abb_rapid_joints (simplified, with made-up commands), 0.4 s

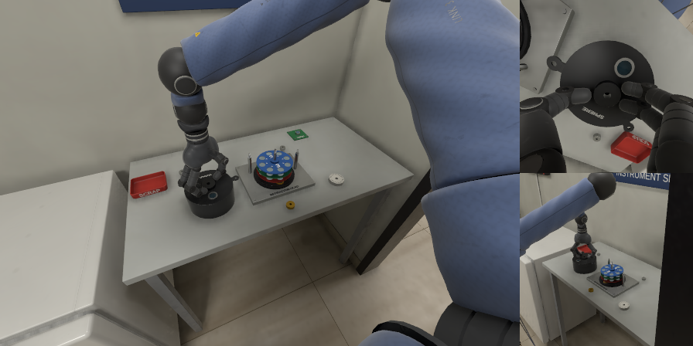R joints 119 16 -115 115 -64 18 58, 638 29 78, -1 0 -100, -62 78 0, 45, tips 0 -35 159, 15 32 161, -15 32 161. Torso joints 588. Base. Head -13 43. Camera 138 -23 569, 71 -17 -68, -23 -97 0
MoveAbsJ [118.9,16.3,-115.4,115.4,-63.7,18.2,58.4], v10, fine, tool0;
g_MoveTo 44.5;
Set_thumb [0.0,-34.8,158.8];
Set_index [15.2,32.2,160.5];
Set_middle [-15.2,32.2,160.6];
Set_torso [587.8];
Set_base [0.0,0.0,0.0];
Set_head [-13.5,42.5];

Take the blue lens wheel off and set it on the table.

MoveAbsJ [120.6,17.1,-114.1,115.5,-64.8,20.4,58.0], v80, fine, tool0;
g_MoveTo 37.7;
Set_thumb [0.0,-31.8,158.8];
Set_index [15.2,28.2,160.5];
Set_middle [-15.2,28.2,160.6];
